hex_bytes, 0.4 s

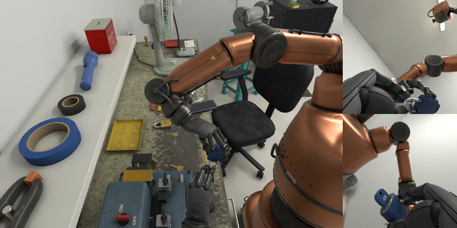R 84 476 381, 29 91 -31, 73 -42 -54, 38, tips 6 24 106, 21 74 107, 2 76 110, -8 34 56. L 67 474 314, 37 6 93, 18 97 -13, 3, tips 12 -30 104, 19 -46 105, 5 -44 105, -8 -36 47. Camera 768, -4 66 75, 100 7 0

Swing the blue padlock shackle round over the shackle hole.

800800800800800800B4E800800800800800800800800800800800800800800800800800800B187FF88780680276B80680175480680080F835
